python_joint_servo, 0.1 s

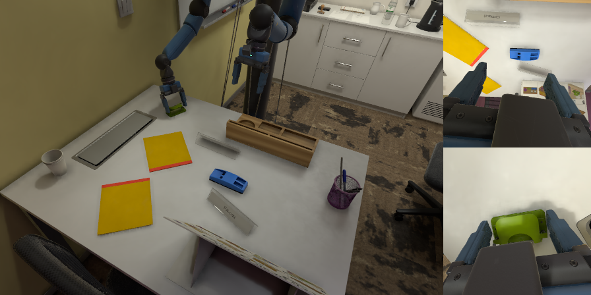R joints 7 16 47 26 -59 -89, 508 -184 352, 15 37 -92, 93 -36 1, 90. L joints 2 20 98 0 -104 172, 592 229 651, 25 0 -97, 10 99 3, 94. Torso joints 845. Base. Camera 1384 570 1144, -64 -35 -68, -51 86 3
right.servo_j([0.125, 0.272, 0.824, 0.459, -1.038, -1.557])
right.gripper.move(0.090)
left.servo_j([0.028, 0.354, 1.718, 0.006, -1.824, 3.010])
left.gripper.move(0.094)
torso.move(0.845)
base.move(0.000, 0.000, 0.000)

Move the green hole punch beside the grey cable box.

right.servo_j([0.125, 0.270, 0.829, 0.458, -1.041, -1.555])
right.gripper.move(0.050)
